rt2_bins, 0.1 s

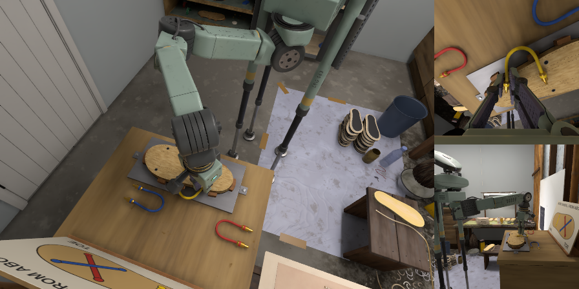R 730 28 888, -9 2 -100, -21 -98 0, 11. Camera 935 167 1438, -50 -27 -82, -54 84 5

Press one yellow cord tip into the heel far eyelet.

0 128 128 130 126 125 127 255
